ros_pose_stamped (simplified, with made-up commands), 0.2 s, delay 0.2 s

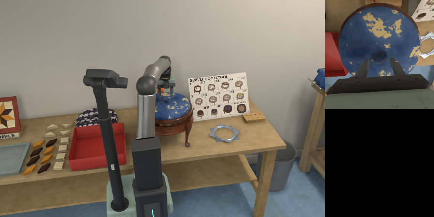R 474 -180 304, 0 0 -100, 0 -100 0, 60. Base. Camera -1105 44 1224, 84 -11 -53, -15 -99 -5
pose: {position: {x: 0.4741, y: -0.1801, z: 0.3038}, orientation: {x: -1.000, y: 0.000, z: 0.000, w: 0.000}}
gripper: {position: 0.0595}
base: {forward: 0.0000, left: 0.0000, turn_left: 0.000}

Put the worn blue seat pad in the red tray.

pose: {position: {x: 0.4732, y: -0.1788, z: 0.2852}, orientation: {x: -1.000, y: 0.000, z: 0.000, w: 0.000}}
